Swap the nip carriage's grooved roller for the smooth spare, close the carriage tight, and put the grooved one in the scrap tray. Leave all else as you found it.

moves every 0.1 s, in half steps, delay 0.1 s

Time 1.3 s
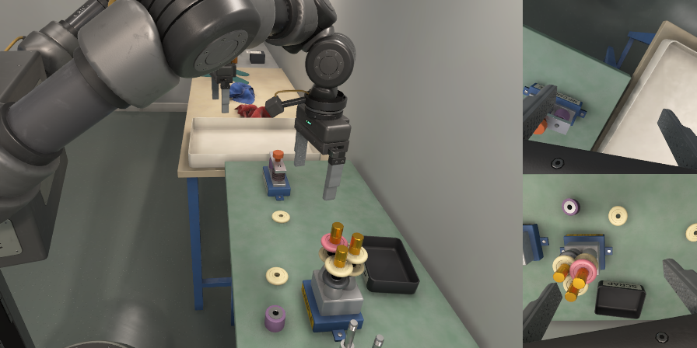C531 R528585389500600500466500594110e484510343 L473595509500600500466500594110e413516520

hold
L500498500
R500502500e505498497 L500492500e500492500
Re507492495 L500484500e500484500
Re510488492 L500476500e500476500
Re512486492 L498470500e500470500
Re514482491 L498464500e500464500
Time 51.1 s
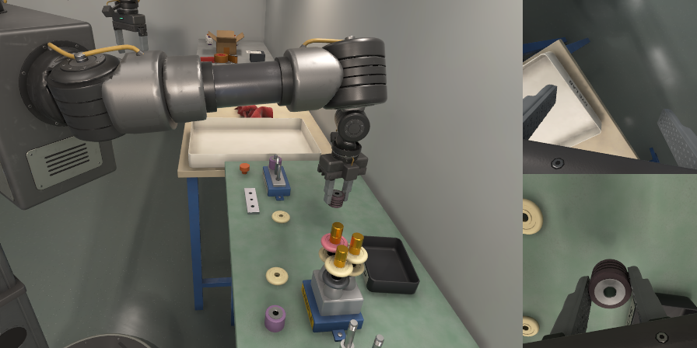C531 R557631436499600500594501535040e537535384 L397573554500600500419500558110e341493528

R575512403500486500500e505516436
R573514405500486500500
R570518406498488500500
R565518413498488498500
R548518436500492500500
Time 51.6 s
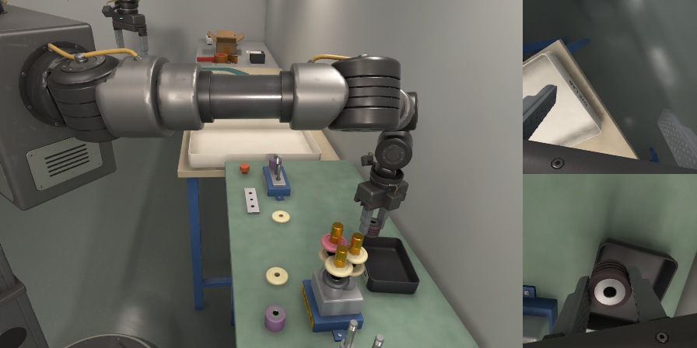C531 R575634413500600500589500546040e538539371 L397573554500600500419500558110e341493528

R529516461500494500500
R511510484
hold
hold
hold
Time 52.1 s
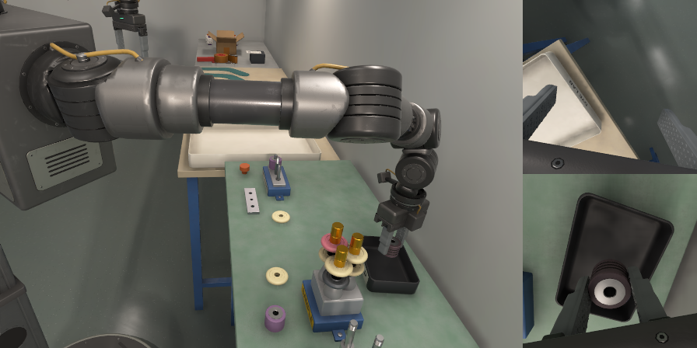C531 R582638403500600500587500550040e538541368 L397573554500600500419500558110e341493528

hold
R498514500
R498532500
R498552500
R500558500
R500550500
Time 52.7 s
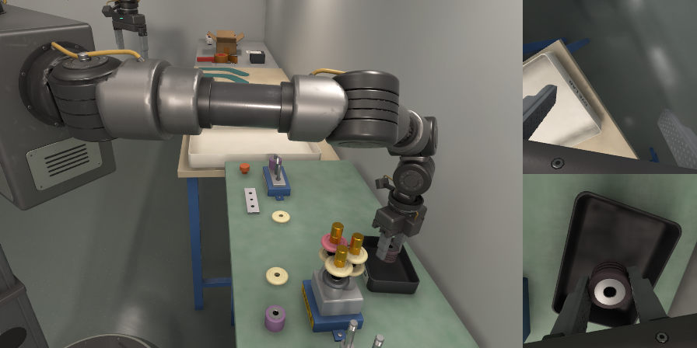C531 R582643403500600500587500550040e538544370 L397573554500600500419500558110e341493528

R500532500
R498514500
hold
hold
R500500500
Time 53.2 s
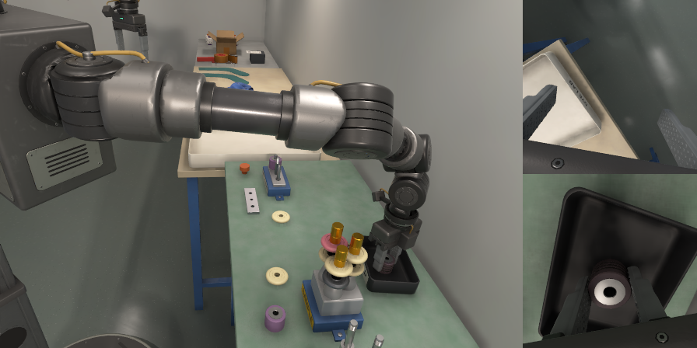C531 R581651403500600500587500550040e538549372 L397573554500600500419500558110e341493528

hold
R500500500500500500513
hold
hold
hold
R500488500
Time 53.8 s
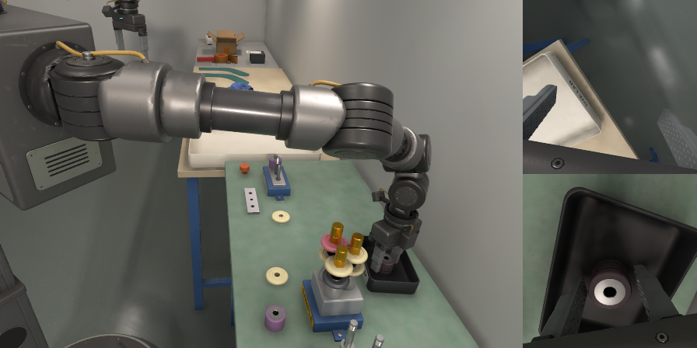C531 R581651403500600500587500550053e538549372 L397573554500600500419500558110e341493528

R500468500
R496446497500500500510
R491432496500502500500
R471430490
R442438482500504500500
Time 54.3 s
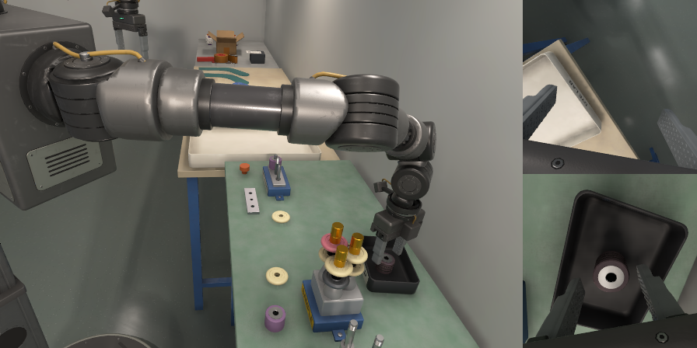C531 R581642403500600500587500550063e538544368 L397573554500600500419500558110e341493528

R414454480500506500500
R395470486500506500500
R380484496500506500500
R376494507500506502500
R377502513500506502500
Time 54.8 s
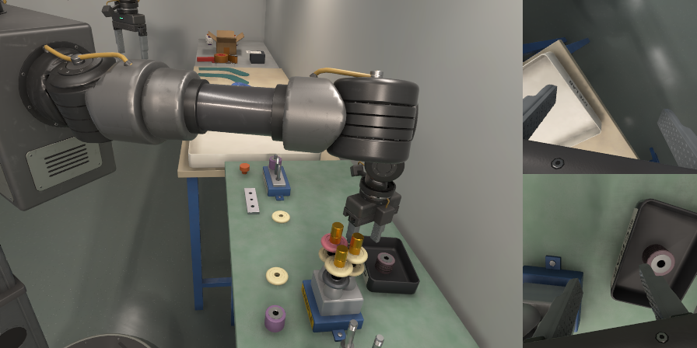C531 R561632400501600500589499546063e535539350 L397573553500600500419500558110e341493528

R376506517500508502500
R377510513500508502500
R376512507500506502500
R384514488500506502500
R399516465500506502500
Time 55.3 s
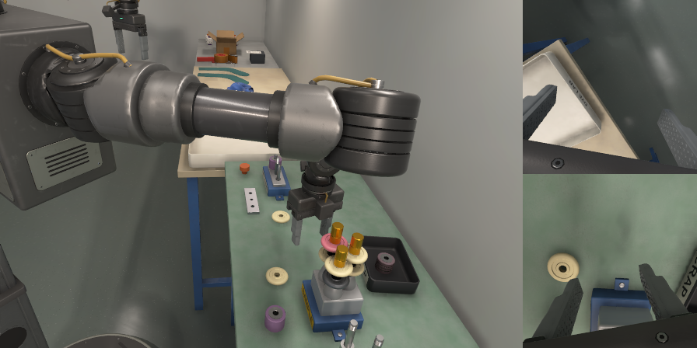C531 R532633403501600500591499541063e535541347 L397573554500600500419500558110e341493528

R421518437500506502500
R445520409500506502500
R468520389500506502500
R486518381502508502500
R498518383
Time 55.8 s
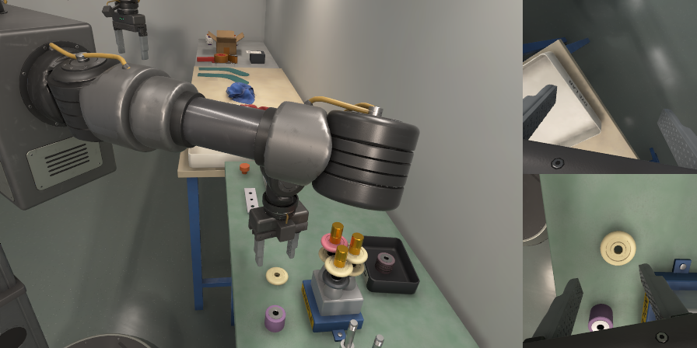C531 R514637387501600500593500536063e530546333 L397573554500600500419500558110e341493528

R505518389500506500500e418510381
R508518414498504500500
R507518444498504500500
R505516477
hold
